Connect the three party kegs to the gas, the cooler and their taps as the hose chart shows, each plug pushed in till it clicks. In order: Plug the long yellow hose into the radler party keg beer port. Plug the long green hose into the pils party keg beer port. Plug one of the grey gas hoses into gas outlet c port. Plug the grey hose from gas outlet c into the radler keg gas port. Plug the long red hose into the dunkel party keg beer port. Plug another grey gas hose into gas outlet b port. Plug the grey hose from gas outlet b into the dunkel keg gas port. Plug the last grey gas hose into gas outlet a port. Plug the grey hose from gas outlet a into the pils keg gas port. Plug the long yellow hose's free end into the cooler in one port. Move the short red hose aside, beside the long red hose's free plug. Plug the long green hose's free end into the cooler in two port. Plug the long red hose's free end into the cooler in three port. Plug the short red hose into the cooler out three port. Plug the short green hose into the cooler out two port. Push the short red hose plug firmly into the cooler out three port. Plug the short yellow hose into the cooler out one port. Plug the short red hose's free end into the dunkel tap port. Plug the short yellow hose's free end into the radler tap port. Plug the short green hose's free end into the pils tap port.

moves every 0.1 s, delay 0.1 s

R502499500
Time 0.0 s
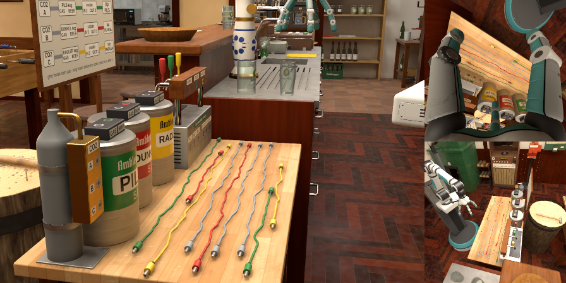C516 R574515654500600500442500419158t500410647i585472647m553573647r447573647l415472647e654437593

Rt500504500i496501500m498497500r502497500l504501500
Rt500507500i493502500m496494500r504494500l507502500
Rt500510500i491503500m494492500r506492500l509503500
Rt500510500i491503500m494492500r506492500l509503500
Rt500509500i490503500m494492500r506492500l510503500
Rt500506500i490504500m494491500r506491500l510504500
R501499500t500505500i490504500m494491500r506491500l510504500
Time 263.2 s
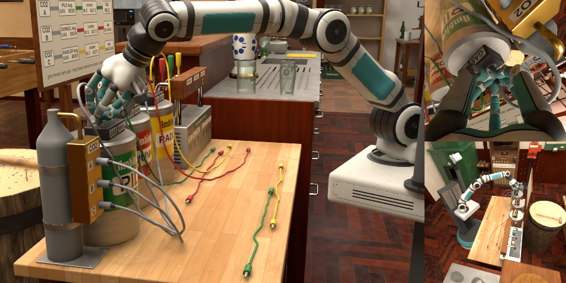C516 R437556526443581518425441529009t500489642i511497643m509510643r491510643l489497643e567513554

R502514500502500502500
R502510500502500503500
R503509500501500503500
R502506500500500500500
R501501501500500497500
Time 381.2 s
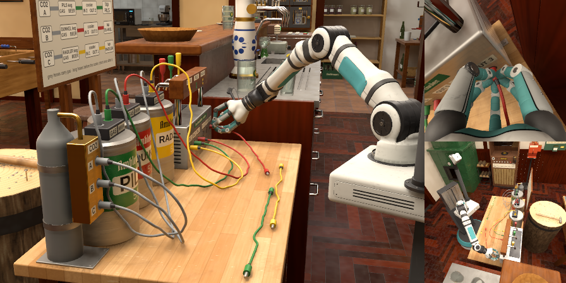C516 R505615734422560517559580492010t500488642i512498642m508511642r492512643l488498642e593527645

R501499499501500503500
R504499498501500503500
hold
hold
R502498498
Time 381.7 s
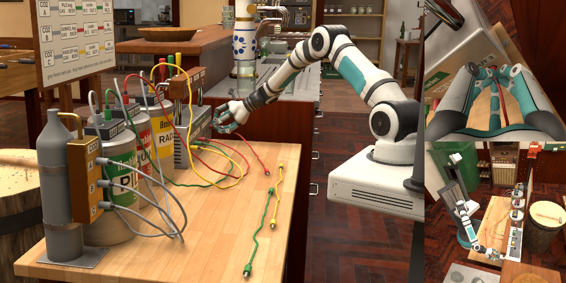C516 R505616734420557518557582493010t500487642i512497642m508510642r492510643l488496642e594526645

hold
hold
R501499499t500507495i485504490m491489491r510488490l515505490
Rt500495501i501499499m500502499r500501499l499500499
Rt500487504i512496504m507511504r493511504l488496504
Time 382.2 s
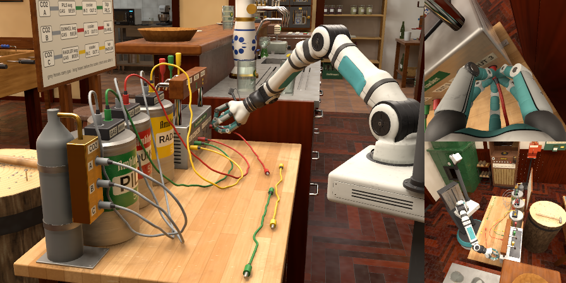C516 R505616734420557518556582493010t500487643i512497642m508510642r492510643l488496643e594526645

Rt500486504i514495504m508513504r492513504l486496504
Ri513495504m507512504r493512504l487496504
R501498500t500496501i506498502m503505502r497505501l494498501
hold
hold
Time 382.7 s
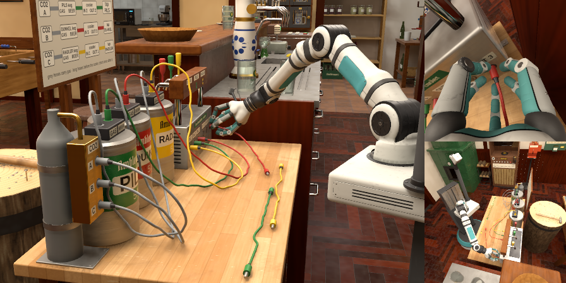C516 R506616734420557518557582493039t500473646i526491647m516522646r484523647l474492647e594526645

R501499499i499500500m500499500
hold
R501498499t500498500i502500499m501501499r499501500l498499500
R505496498t500495500i505499500m503504500r497504500l495498500
R510492497t500495500
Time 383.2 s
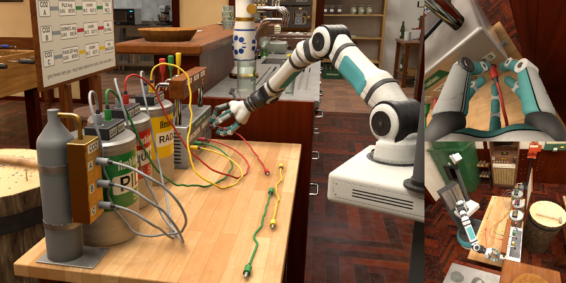C516 R506615734420557518557582493039t500472646i526491647m516522647r484522646l474491646e594526645

R518486496l497499500
R524482494
R529479493
R529479493
R519486495
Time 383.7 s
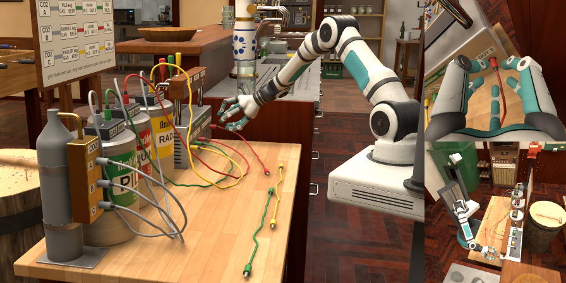C516 R516608732420557518556582493048t500468646i531490647m519526647r481526646l469490646e600518641

hold
R501500499
hold
B499499500
B492494500
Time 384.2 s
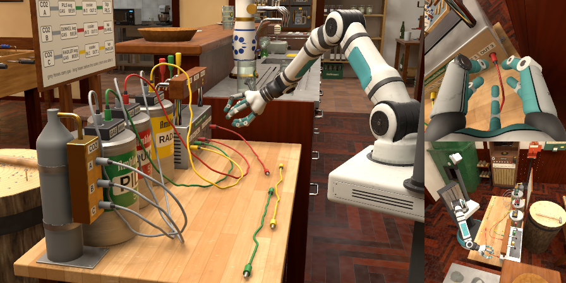C516 R521605731420557518557582493048t500468646i531490647m519526647r481526646l469490646e603514639

B480486500
B468478500
B462473500
B464474500
B473480500
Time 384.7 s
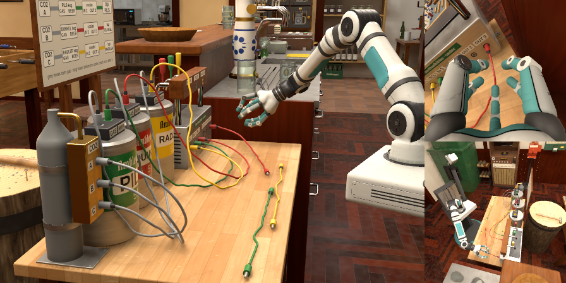C516 R536605730420557518556582493048t500468646i531490647m519526647r481526646l469490646e618514639

B486490500
hold
hold
hold
hold
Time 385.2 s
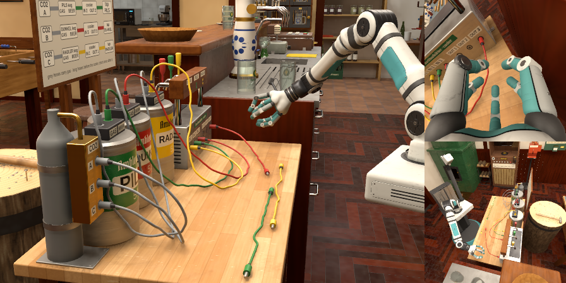C516 R545605731420557518557582493048t500468646i531490647m519526647r481526646l469490646e626514639

hold
hold
hold
R498502484498505501500
R496506467495511501500
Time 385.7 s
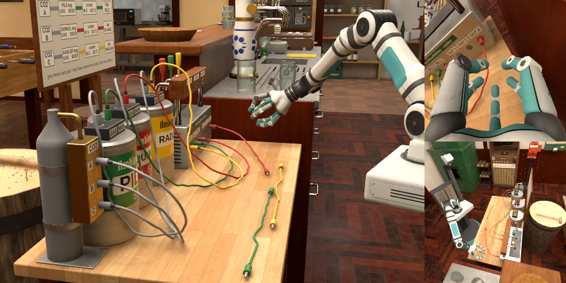C516 R545605731420557518557582493048t500468646i531490647m519526647r481526646l469490646e626514639

R495507456494515501500
R495508452493516500500
R496508449492516499500
R496507449492516499500
R497505450491516498500
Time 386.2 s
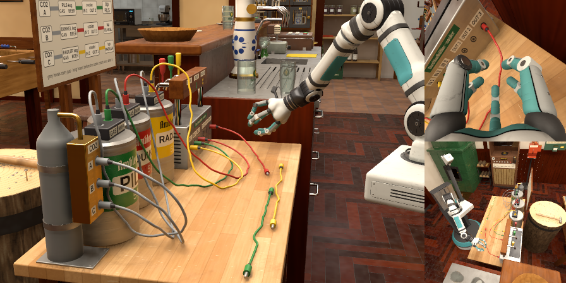C516 R542609709426559531551580469048t500468646i531490647m519526647r481526646l469490646e625502624

R497503451491516497500
R498501452490515496500
R499499453489514495500
R498497455490514494500
R498498455491514493500
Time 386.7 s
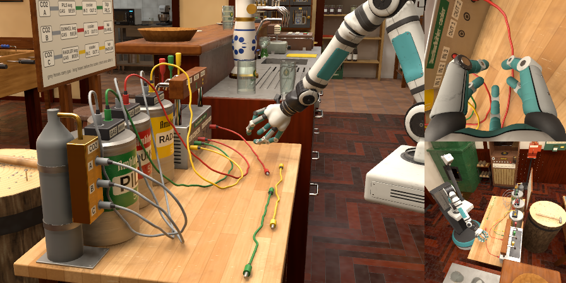C516 R541611683440569540542570442049t500468646i531490647m519526647r481526646l469490646e625493606

R499500453491514493500
R499501451492515494500
R500503448493516494500
R500504447493516495500
R501504447492516495500
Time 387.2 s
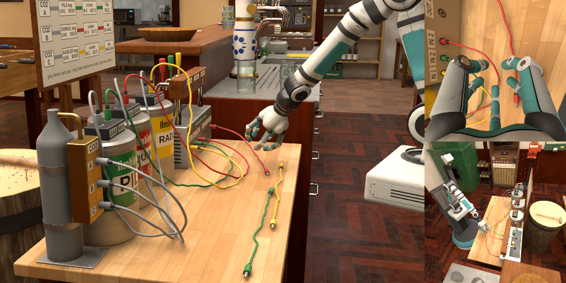C516 R541611657461582543530555422049t500467646i531490647m519526647r481526646l469490646e628489592

R502503449492516495500
R502502450490515495500
R502500451489515495500
R502499453488515495500
R502499454488514495500
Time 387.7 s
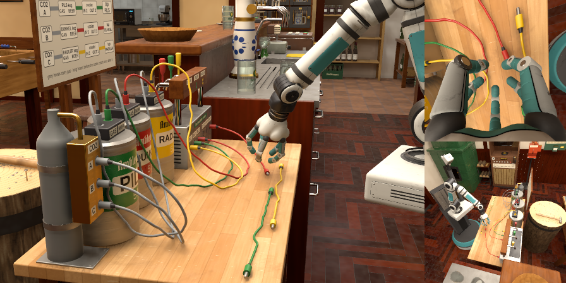C516 R542613629481590538509540409049t500467646i531490647m519526647r481526646l469490646e628488584

R501499454488513495500
R501500456487513495500
R502500460488512496500
R502502465489511496500
R501504471490509497500
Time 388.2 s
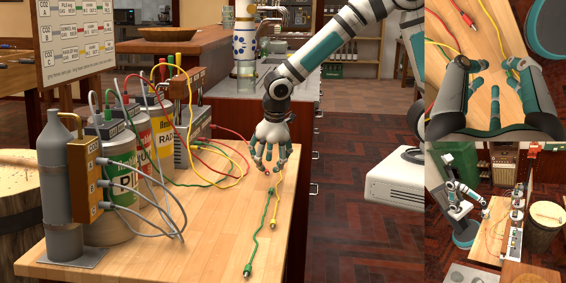C516 R544613605497598522488521403049t500467646i531490647m519526647r481526646l469490646e625489581

R500506479492507498500
R500510490495504499500
R500514498
R501512501
R501507502
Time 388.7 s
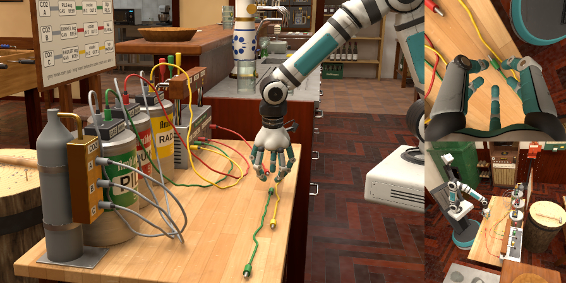C516 R544618595503599511478511403049t500467646i531490647m519526647r481526646l469490646e621490581

R501504501
hold
hold
hold
R501500502500495504500
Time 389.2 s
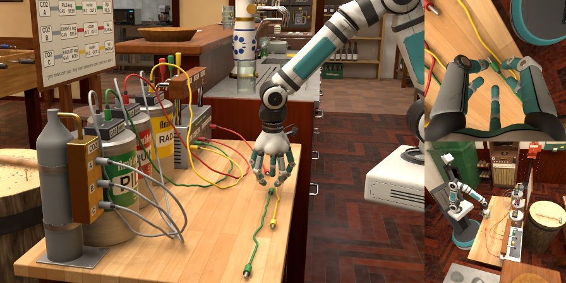C516 R544620595503599511478511403049t500467646i531490647m519526647r481526646l469490646e619491581

R500502504500489509500
R500502505499486511500
R500502505499486511500
R500502505499486511500
R500503505499487510500
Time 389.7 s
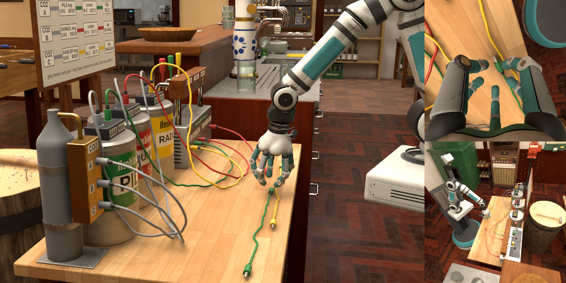C516 R543622597487599509495508400049t500467646i531490647m519526647r481526646l469490646e624489581

R501507503500492506500
R501512501
R500511500
R500507501
R497502502
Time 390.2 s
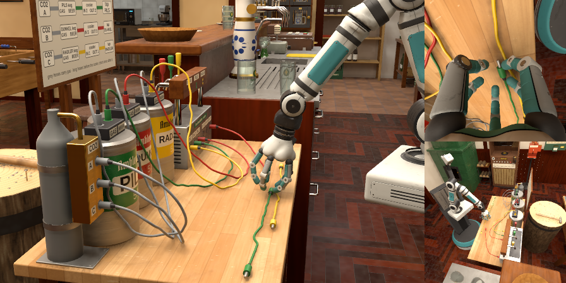C516 R542626598477597506507508401049t500467646i531490647m519526647r481526646l469490646e624489583

R493501502
R491500502
R492499502
R496495502
R501492500500501500500
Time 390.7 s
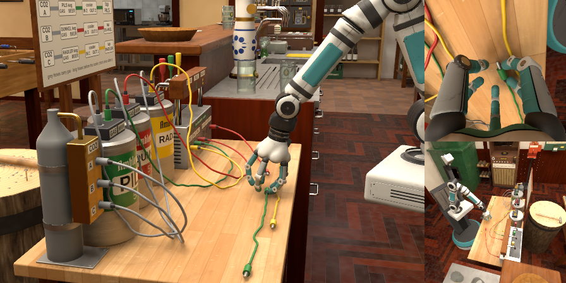C516 R539627599477597506507508401049t500467646i531490647m519526647r481526646l469490646e621491583

R503491497500506496500
R503492495500511492500
R502493495501514490500
R503493495501515489500
R503493496501515489500
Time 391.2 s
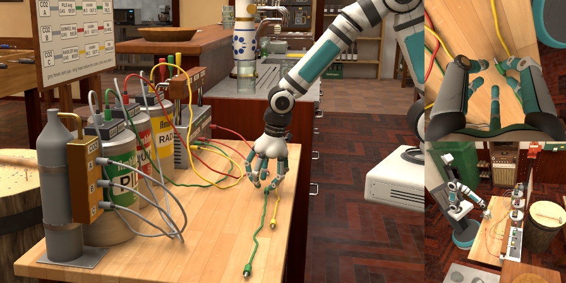C516 R539623597487599509494508401049t500467646i531490647m519526647r481526646l469490646e620491582

R503493496501513491500
R502495497500508494500
hold
R501498500
hold
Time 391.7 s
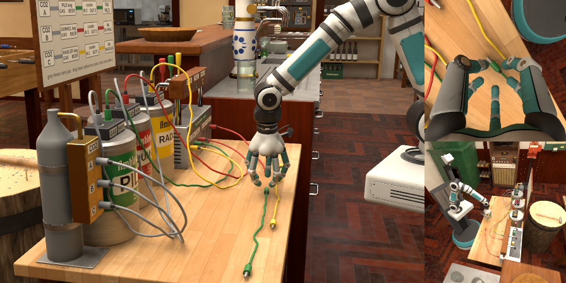C516 R540621596503599511477511403049t500467646i531490647m519526647r481526646l469490646e616492581

hold
hold
R501503500498498496500
R500507500496496492500
R500509501494495490500
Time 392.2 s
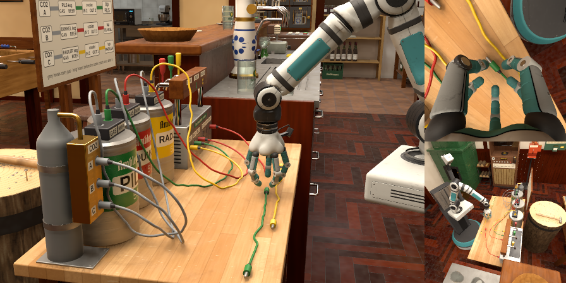C516 R541621595505599510478511403049t500467646i531490647m519526647r481526646l469490646e615493582

R500509500494496491500
R501511500497497494500
R501512500
R501510500
R501507500
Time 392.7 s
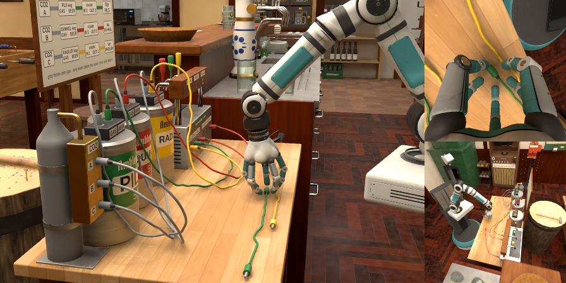C516 R541627595517598504486506401049t500467646i531490647m519526647r481526646l469490646e605498584

R501504500
R501503500t500501500i497500500m499498500r501499500l501501500
Rt500504501i494501500m497496500r503496500l504502500
Ri494502500m497496500
Ri495502500m497496500r503496500l504501500
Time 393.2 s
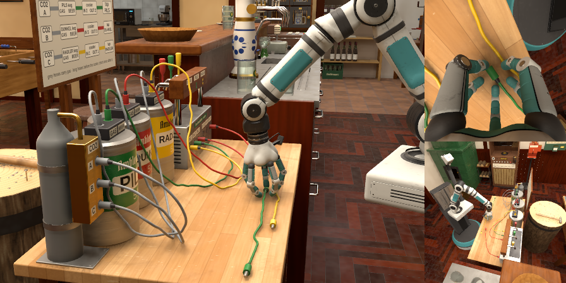C516 R540629596517598505486507401046t500468646i528490647m518525647r482525647l470491646e604498584

R502503499499500501500t500506500m497496500r503496500l505501500
R503504498501500504500r502497500l504501500
R504504498503499507500t500503499i497501499m498498499r501498499l502500499
R504505498504499509500t500506497i493502497m497496497r503496497l504501497
R504505498504499510500t500505497i494502497r502497498l503501498
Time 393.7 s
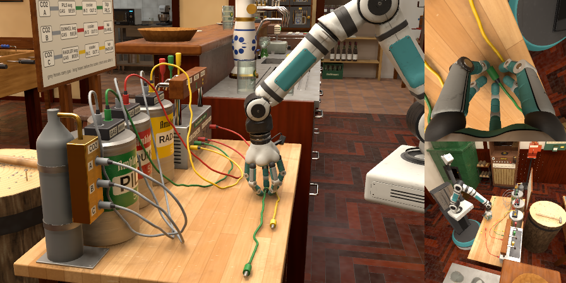C516 R540629596512599509486511402037t500470648i523492647m514519647r486520646l476492646e607497583

R503504498503499507500t500507498i494502498m497496498r502496499l504501499
R502503499502500503500i497501499
R501503500501500501500l502501500
hold
R502503499r501499499
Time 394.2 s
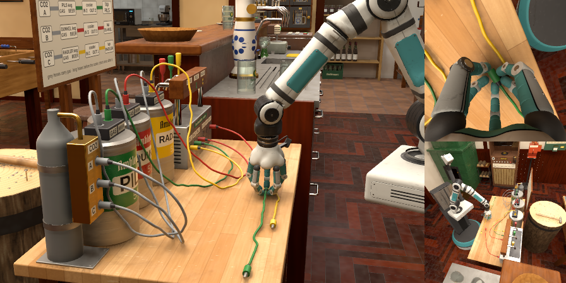C516 R541630596502599516486516402027t500474646i516495644m511515644r488516645l481493644e610495581

Ri499500500
Rt500504499
hold
R501503499500500500500t500503499r501500500
R501503498506500499500i501500501m500501501r500501501l499500501
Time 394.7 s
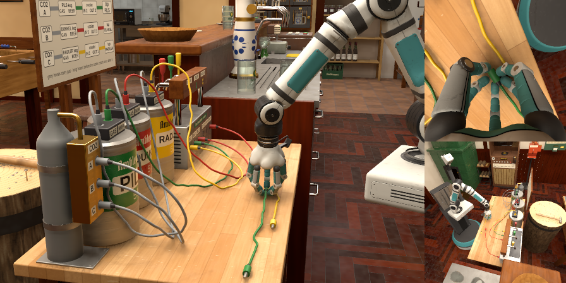C516 R541630596502599516486517402027t500474646i515495644m511515644r488515644l481494644e610495581

R501502497513500498500t500502500i502500501m501501501l498499501
R501500496516500498500m501501501r499502501
R501500497517500498500
R501500497518500498500
R501500497518500498500m501502501
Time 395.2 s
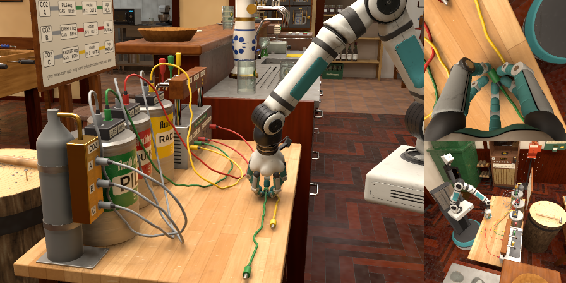C516 R541630595505592538487538409026t500475646i517495645m511515644r488515644l479493645e606497575

R501500498518500498500
R501500498518500497500i501499501
R501501498518500497500
R501502498517501498500
R501502499511500499500
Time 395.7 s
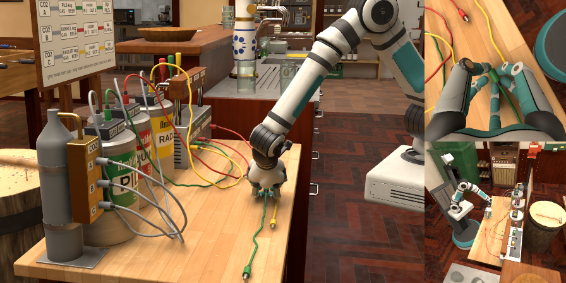C516 R540629593509575566490566426026t500475646i518494646m511515644r488515644l479493645e598503567

hold
R502502502
hold
hold
Ri501500500l499500501
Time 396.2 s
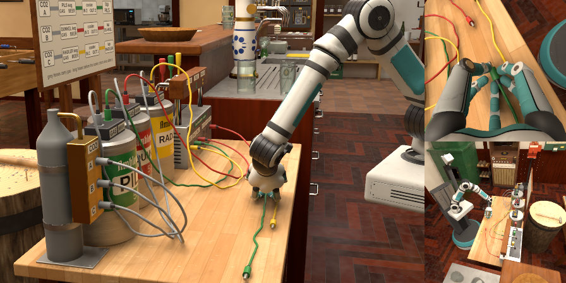C516 R540628593510569572490573432024t500475646i518494646m511514644r488514644l479493645e596505564

Ri503499500m502505502r498505502l498500501
Rt500499501i506498501m503507503r497507503l497499501
Ri506498501m504507503r496507503
Rt500502501i498501501m500502503r500502503l503501501
Rt500505500r501501502
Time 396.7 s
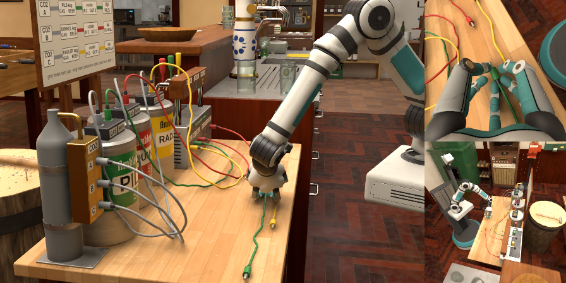C516 R540628593510569572490573432026t500475647i523492647m512514644r488515644l477492646e596505564

Rt500506500l505502500
Rt500503499i497501498m499501500r501501500l503501498
hold
Rt500501500i499500500m500503501r500503501l501500500
hold
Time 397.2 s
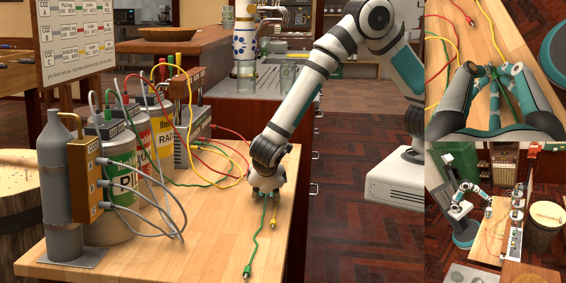C516 R540629593510569572490573432020t500480646i518494646m511513645r489513645l482494646e596505564

Ri500500501m500504502r500504502
Rm500504502
Rm500505502r501505502
hold
Rm500506502r501505502
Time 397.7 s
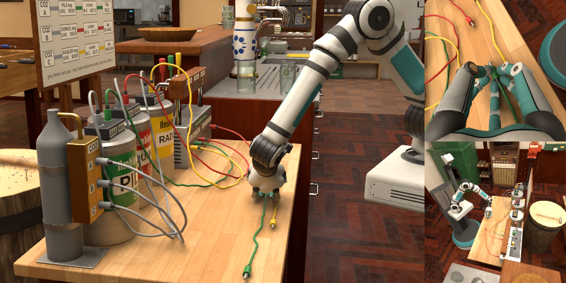C516 R540628593510569572490573432020t500481647i518494647m511513646r489513646l482494647e596505564

hold
Rr501506502
Rm499507502
Rt500504500i497501500m499503501r500503501l503501500
Rt500505500i495502500m499502501r500502501l505502500
